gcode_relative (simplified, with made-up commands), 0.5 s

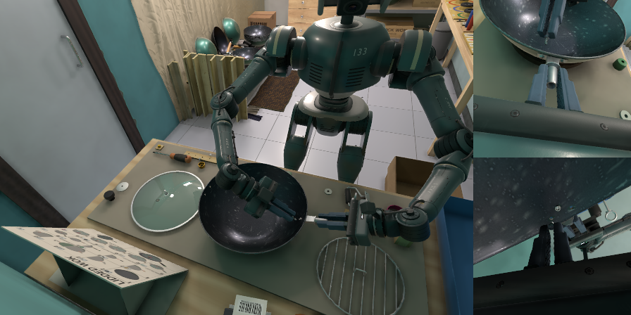R 597 -25 111, 2 89 -46, -95 16 26, 7. L 579 65 105, 1 -91 -41, -100 -1 0, 14. Base. Camera 1004 55 748, -63 -35 -69, -40 91 -10

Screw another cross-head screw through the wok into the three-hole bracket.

T1 G91 G1 X0.2 Y7.6 Z-3.6 A-0.6 B-10.7 C5.3 S5.1
T2 G91 G1 X0.0 Y0.0 Z0.0 A0.0 B0.0 C0.0 S0.0
